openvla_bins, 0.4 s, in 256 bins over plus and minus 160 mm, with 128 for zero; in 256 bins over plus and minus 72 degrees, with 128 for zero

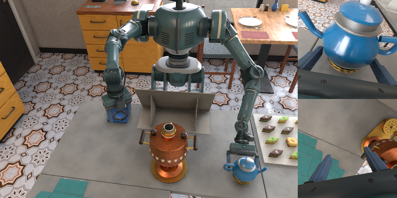R -123 73 1006, 5 76 65, 87 -35 34, 74. L 434 330 1089, -14 90 -41, -98 -7 17, 110. Base. Camera 1024, -5 -76 -64

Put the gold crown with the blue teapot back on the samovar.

128 128 128 128 128 128 173 127 139 123 128 128 128 255 128 128 128
